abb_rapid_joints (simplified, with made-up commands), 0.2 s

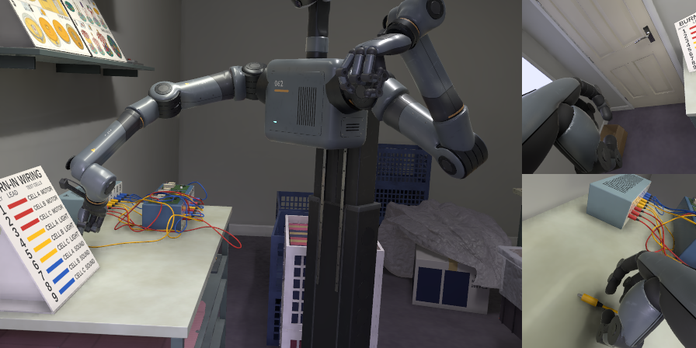R joints 70 42 -105 47 -103 77 -16, 600 -380 857, 29 -16 -94, -62 -78 -6, 11, tips 17 27 107, 26 65 109, 6 44 75, -13 40 66. L joints -7 56 56 136 81 -99 13, 393 440 1297, 20 -2 -98, -97 11 -20, 10, tips 18 -28 107, 26 -65 109, 6 -44 75, -13 -40 67. Torso joints 770. Base. Camera 1235 1110 1307, -66 -74 -16, -75 66 4
T_ROB_R: MoveAbsJ [69.8,42.4,-104.8,47.3,-103.1,76.9,-16.1], v10, fine, tool0;
T_ROB_R: g_MoveTo 10.7;
T_ROB_R: Set_thumb [16.8,27.4,107.3];
T_ROB_R: Set_index [25.6,65.3,109.1];
T_ROB_R: Set_middle [5.6,43.9,74.8];
T_ROB_R: Set_ring [-13.1,40.4,66.5];
T_ROB_L: MoveAbsJ [-7.2,56.5,56.1,136.4,80.7,-98.8,12.6], v10, fine, tool0;
T_ROB_L: g_MoveTo 10.1;
T_ROB_L: Set_thumb [17.6,-27.7,107.3];
T_ROB_L: Set_index [25.6,-64.8,108.7];
T_ROB_L: Set_middle [5.6,-43.9,74.6];
T_ROB_L: Set_ring [-13.1,-39.7,66.9];
Set_torso [769.8];
Set_base [0.0,0.0,0.0];

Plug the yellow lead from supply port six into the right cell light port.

T_ROB_R: MoveAbsJ [68.9,41.0,-104.9,45.6,-103.5,75.8,-16.9], v60, fine, tool0;
T_ROB_R: g_MoveTo 10.9;
T_ROB_R: Set_thumb [16.4,27.4,107.2];
T_ROB_R: Set_index [25.4,65.8,109.1];
T_ROB_R: Set_middle [5.6,43.9,74.9];
T_ROB_R: Set_ring [-13.2,40.4,66.6];
T_ROB_L: MoveAbsJ [-7.2,56.4,56.2,136.4,80.7,-98.8,12.6], v10, fine, tool0;
T_ROB_L: g_MoveTo 10.3;
T_ROB_L: Set_thumb [17.3,-28.1,106.7];
T_ROB_L: Set_index [25.5,-65.3,108.3];
T_ROB_L: Set_middle [5.6,-43.9,74.5];
T_ROB_L: Set_ring [-13.4,-40.5,66.4];
